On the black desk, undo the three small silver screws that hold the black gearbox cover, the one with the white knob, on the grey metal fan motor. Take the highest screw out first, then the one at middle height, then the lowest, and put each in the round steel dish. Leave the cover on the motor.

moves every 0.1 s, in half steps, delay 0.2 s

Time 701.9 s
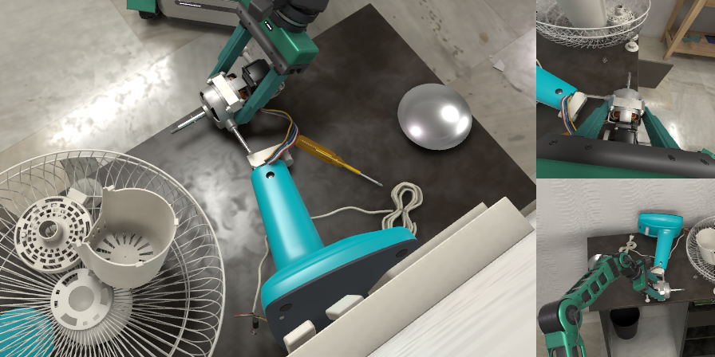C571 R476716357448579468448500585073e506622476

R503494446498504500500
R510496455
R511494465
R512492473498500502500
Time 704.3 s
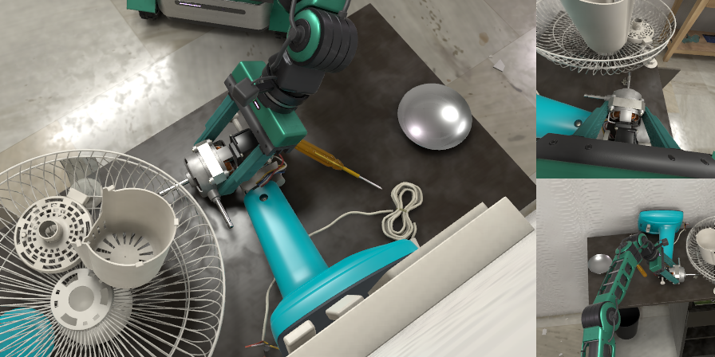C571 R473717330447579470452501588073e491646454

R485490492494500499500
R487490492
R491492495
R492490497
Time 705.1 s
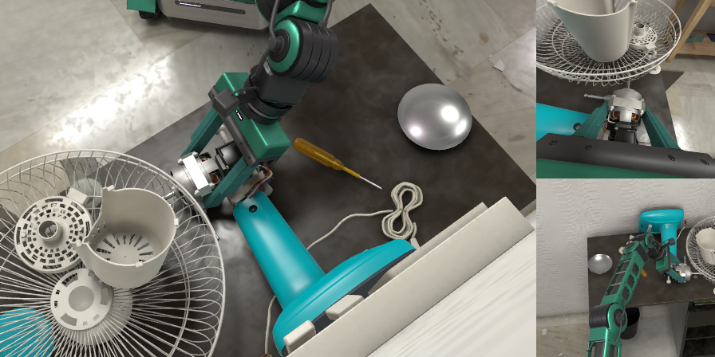C571 R469717326448579469451503587073e487648451

hold
R501492508497504504500
R498498512503504504511
R496500512
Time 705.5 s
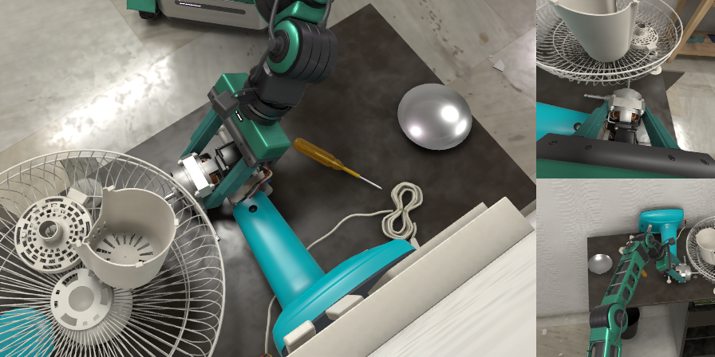C571 R469717325448579469451502587073e487649450

hold
hold
hold
hold
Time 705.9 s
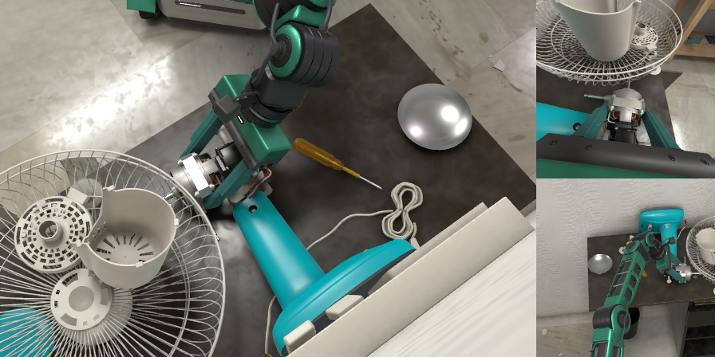C571 R469717325447579470451500587078e485652449

hold
hold
hold
hold
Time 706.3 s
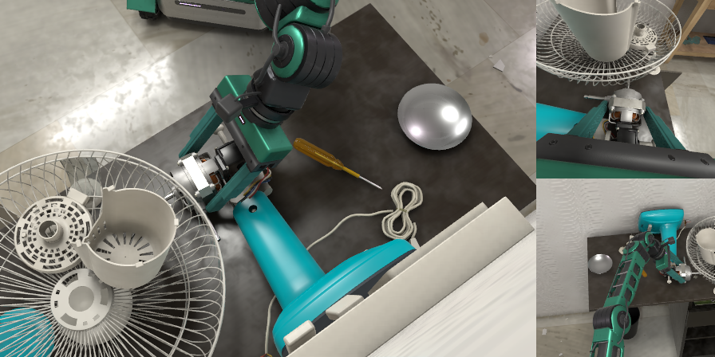C571 R469717325446579471452500588084e485653449

R496498514
hold
hold
hold
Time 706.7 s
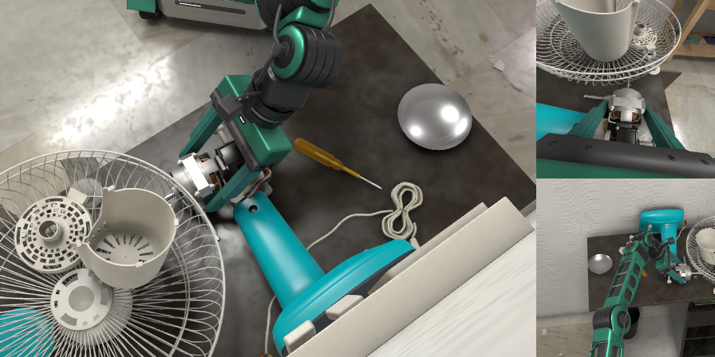C571 R469717326446579471452500588084e486652449

hold
R504488513
R514476516498500500500
R527456524
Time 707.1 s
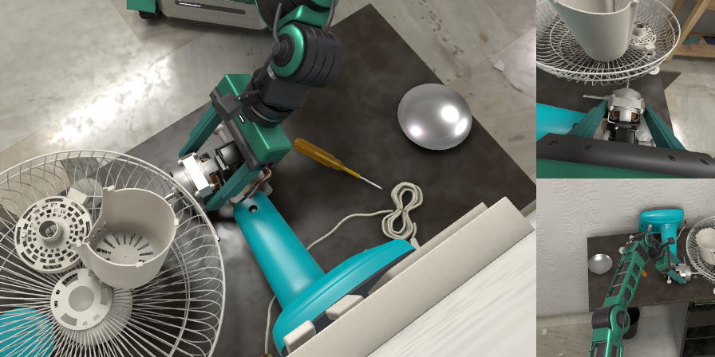C571 R469717326446579471452500588084e486652449

R537444529496498499500
R543440528498488498500
R545442526500474498500
R540456521504454501500
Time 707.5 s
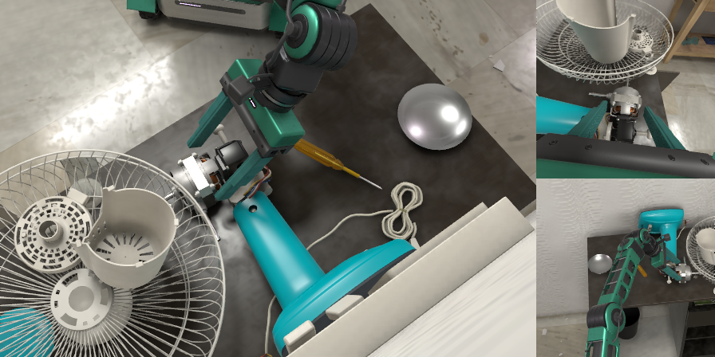C571 R475708329447579468451502587084e492641456

R542466520508436501500
R540474521512422502500e499432538
R541478524514414502500
R543486524516412502500
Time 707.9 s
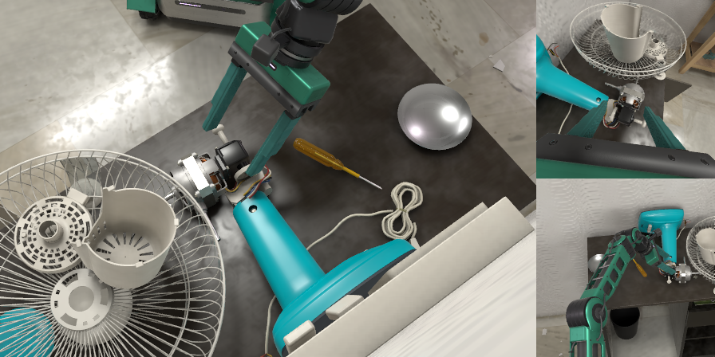C571 R484699333461580455422498563084e497620470

R545490522514412502460
R550502521514412500460
R556514521514412500460
R556526519514414498500
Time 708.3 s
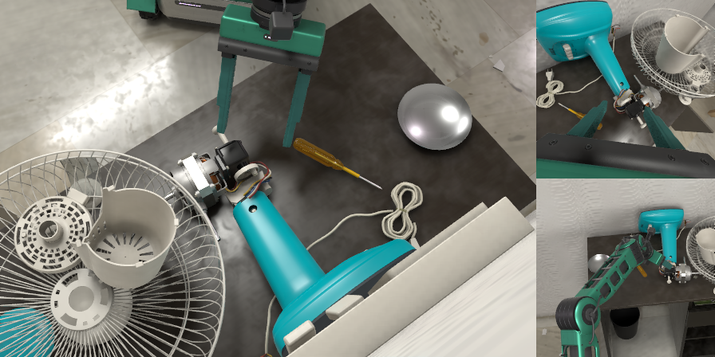C571 R493697337492585448400492502084e491609475

R560530522514412498500
R556532521514416498476
R551530523512424498500
R535524523510442499500
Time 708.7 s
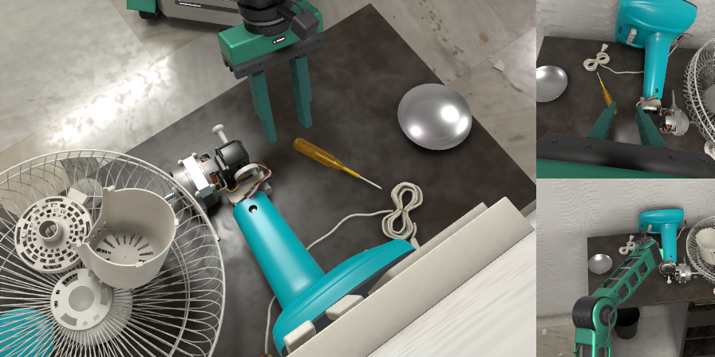C571 R504702341519589459415494448044e482612467

R520516519506460499500
R508506513504480499500e443584442
R501504508502494498500
R501502508
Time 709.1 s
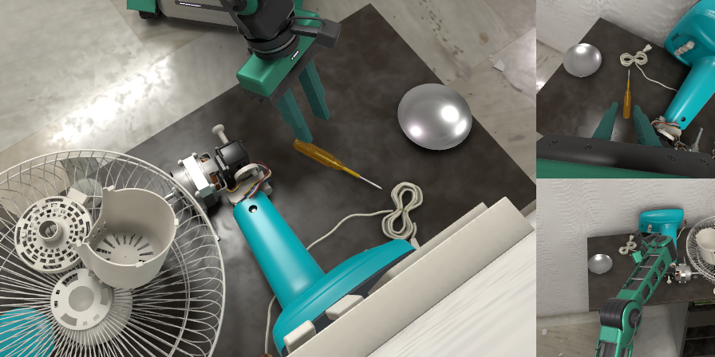C571 R513707344534591478447499415036e468626452

hold
R501504508
R503510506500498500500
R503520504
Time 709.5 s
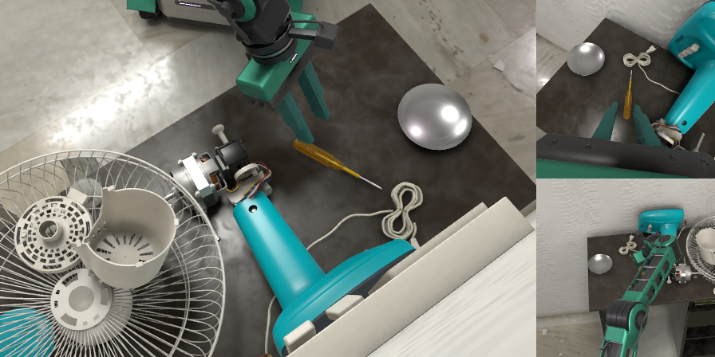C571 R513707344535591479448500415036e467627451

R504536499500498500500
R507546495
R505552495500496500500
R506548499
